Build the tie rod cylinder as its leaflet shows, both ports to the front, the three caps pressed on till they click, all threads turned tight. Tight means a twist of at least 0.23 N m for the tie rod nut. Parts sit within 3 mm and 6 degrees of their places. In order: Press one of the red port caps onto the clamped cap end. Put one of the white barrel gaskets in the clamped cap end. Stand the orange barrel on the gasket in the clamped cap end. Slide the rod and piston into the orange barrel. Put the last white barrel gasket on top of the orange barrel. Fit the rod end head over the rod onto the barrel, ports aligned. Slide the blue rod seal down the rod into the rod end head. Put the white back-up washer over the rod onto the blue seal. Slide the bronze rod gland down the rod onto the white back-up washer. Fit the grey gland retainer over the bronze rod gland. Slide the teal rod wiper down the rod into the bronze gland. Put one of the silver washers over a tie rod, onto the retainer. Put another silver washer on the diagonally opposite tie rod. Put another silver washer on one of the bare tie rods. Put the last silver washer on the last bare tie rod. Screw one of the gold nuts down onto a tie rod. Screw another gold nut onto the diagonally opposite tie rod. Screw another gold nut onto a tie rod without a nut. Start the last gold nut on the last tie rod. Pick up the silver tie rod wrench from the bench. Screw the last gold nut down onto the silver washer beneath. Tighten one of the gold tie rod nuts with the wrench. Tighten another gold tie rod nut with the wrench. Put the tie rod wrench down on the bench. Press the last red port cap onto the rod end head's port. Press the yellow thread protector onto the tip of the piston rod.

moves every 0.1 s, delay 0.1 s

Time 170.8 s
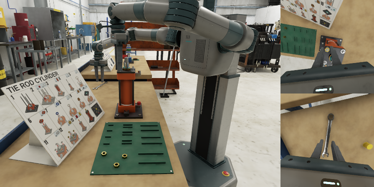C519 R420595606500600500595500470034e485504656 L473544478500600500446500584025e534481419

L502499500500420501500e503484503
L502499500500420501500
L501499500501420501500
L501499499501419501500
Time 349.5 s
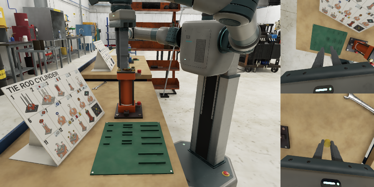C519 R471572565500600500497500600026e478497649 L484526407500600500461500592025e565478389

R511445431
R512445431
R511446430
R512446430e476455427
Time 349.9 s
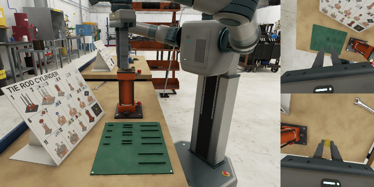C519 R473557546500600501497499600026e468487633 L484526407500600500461500592025e565478389

R511446430e483454427
R512445430e489455428
R512446431e495456428
R512447430
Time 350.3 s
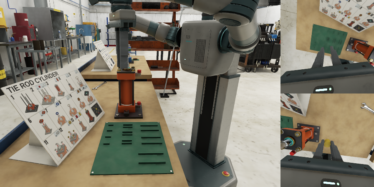C519 R477539521500600501497499600026e462469604 L484526407500600500461500592025e565478389

R511449430
R511456429
R511466431e507476430
R510483441
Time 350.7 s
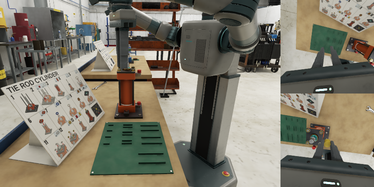C519 R480524499500600501497499600026e463458582 L484526407500600500461500592025e565478389

R508498454
R505504472
R503504486
hold
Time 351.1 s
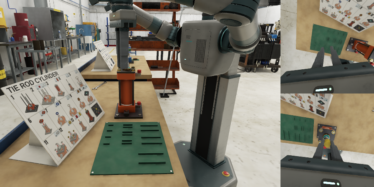C519 R481524487500600501497499600026e464456570 L484527407500600500461500592025e565478389

hold
hold
hold
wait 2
R500500502
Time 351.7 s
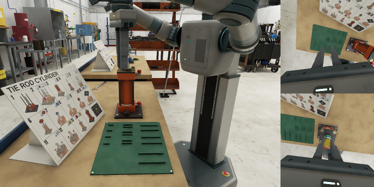C519 R481524487500600500497500600026e464457570 L484526407500600500461500592025e565478389

hold
hold
R501499502
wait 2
R501499501
hold
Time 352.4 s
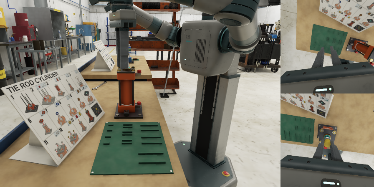C519 R481524487500600500497500600026e463457570 L484526407500600500461500592025e565478389

R501501501
R501505501
R501510501
R501515501
R501519501
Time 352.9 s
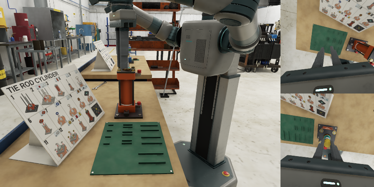C519 R481527487500600500497500600026e463458570 L484526407500600500461500592025e565478389

R501520500
R500522501
R500517501
R500512501
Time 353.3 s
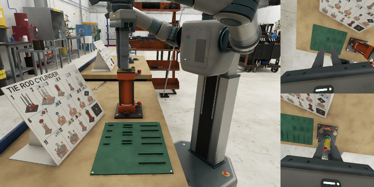C519 R481533487500600500497500600026e462461570 L484526407500600500461500592025e565478389

hold
R500504501e500501498
R499499501e501498499
R500497501
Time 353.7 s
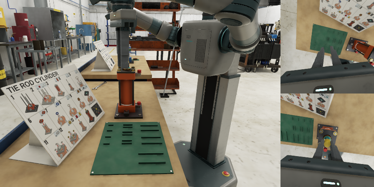C519 R482533487500600500497500600026e461461570 L484526407500600500461500592025e565478389

R500496501
hold
hold
R501498501500500501510
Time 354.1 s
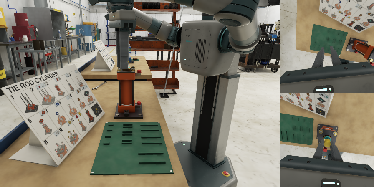C519 R481533487500600500497500600026e462461570 L484526407500600500461500592025e565478389

R500496501500500501509
R500484501
R501471502
R501462509
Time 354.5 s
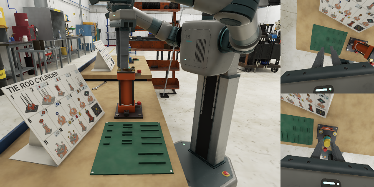C519 R481529487500600500497500600035e462459570 L484526407500600500461500592025e565478389

R501460519
R500468535e505489533
R500479548e503495546
R499490560e502502557
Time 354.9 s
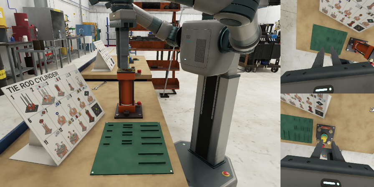C519 R481519495499600500497500600035e464455579 L484526407500600500461500592025e565478389

R499498566e501510563
R499503568e502515565
R499505567e504518564
R499505561e505518558
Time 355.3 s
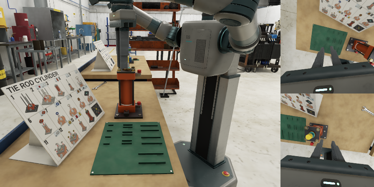C519 R480519513499600499497501600035e465457594 L484526407500600500461500592025e565478389

R500505552e506517549
R501503535
hold
R501500507
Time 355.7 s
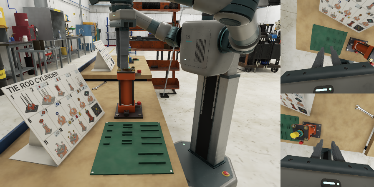C519 R480520529500600499497501600035e467462613 L484526407500600500461500592025e565478389

hold
hold
hold
hold
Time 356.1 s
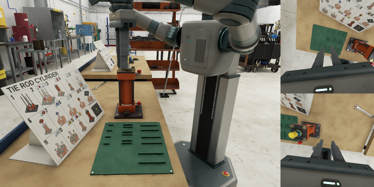C519 R480520530500600500497500600035e467462613 L484526407500600500461500592025e565478389

hold
hold
hold
hold
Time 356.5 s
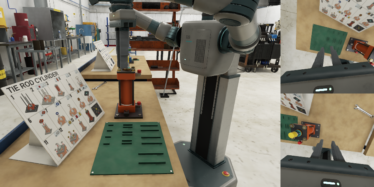C519 R480520530500600500497500600035e467462613 L484526407500600500461500592025e565478389

hold
hold
hold
hold
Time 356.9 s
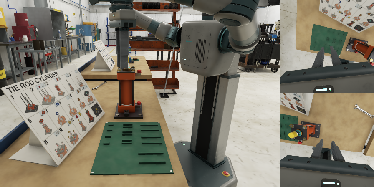C519 R480520530500600500497500600035e467462613 L484526407500600500461500592025e565478389

done
